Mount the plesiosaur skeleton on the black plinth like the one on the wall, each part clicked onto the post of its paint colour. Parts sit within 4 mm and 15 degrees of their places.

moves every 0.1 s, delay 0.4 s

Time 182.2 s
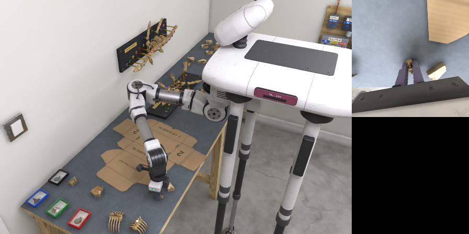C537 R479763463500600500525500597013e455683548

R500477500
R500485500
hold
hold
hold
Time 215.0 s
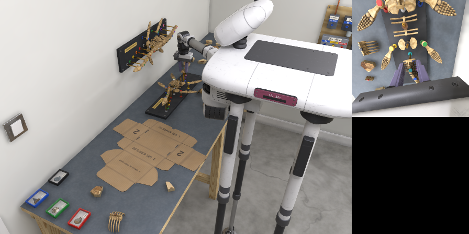C537 R512736695499600500407499537030e559686619

hold
R500501500
R500505500
R500510500
R500514500
R500519500500500500500
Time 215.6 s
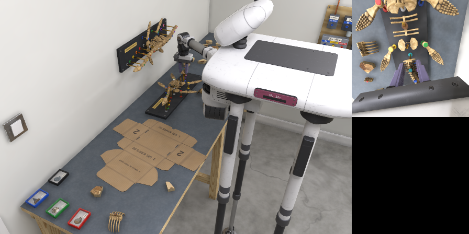C537 R512738695499600499407499537030e559687619

R500520500
R500518500
R500512501
R500505501
R500501500
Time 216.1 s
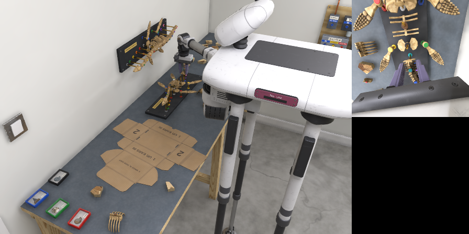C537 R512739695499600500407499537030e559687619

R500499500
hold
hold
hold
hold
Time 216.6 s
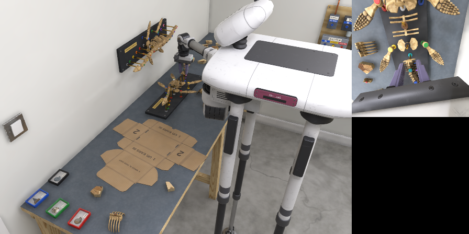C537 R512739695499600500407499537030e560687619

hold
R500498500499500500510
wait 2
R500500500
R500497500
R500489500
R502480500500504500500
R505473500500509500500
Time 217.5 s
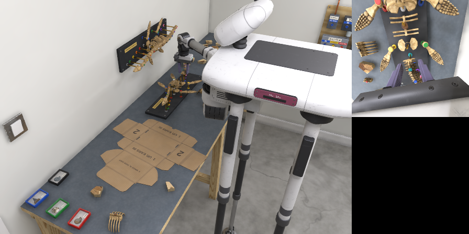C537 R512738695499600499407499537040e559687619

R511476500500518500500
R517485500500528500500
R523496500500536500500
R527503500500540500500
R529508500500542500500
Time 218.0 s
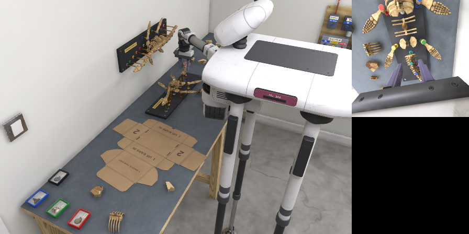C537 R513731695498600499409499542040e559683618

R531511500500542499500
R533513501500542499500
R535515501500542500500e522510495
R539517500500542500490
R543520500500542500500
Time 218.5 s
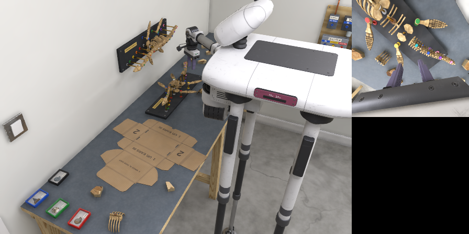C537 R524729695498600500450499587040e568682616

R548523500500540500500
R553526500500538500500
R554527500500532500500
R552525500500524500500
R543521500500515500500
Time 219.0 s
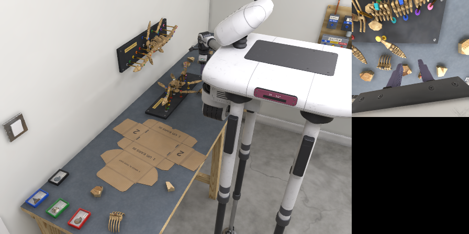C537 R546738695499600500529500596039e580686612

R531515500500508499500
R516509500
R507504500
hold
R500499500500500500500
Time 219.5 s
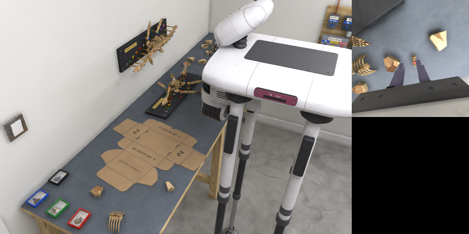C537 R570750694499600500568501574030e591692607

hold
hold
R499507500500501500500
R499514500500502500500
R499519500
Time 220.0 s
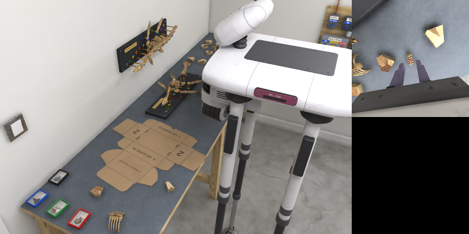C537 R573752694499600500569500573030e592693606

R500519501
R500518500
R500515500
R500510500
R500506500
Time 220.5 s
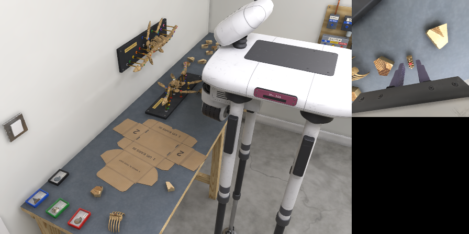C537 R573756694499600500570500572030e592696606

R500503500
hold
R500501500500501500470
hold
R500501500500500500500
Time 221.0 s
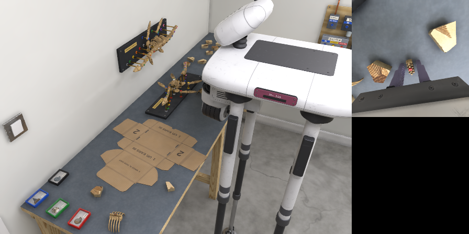C537 R573763694499600500570500572030e592699606

hold
hold
hold
R500499500
R500491500
R500481500
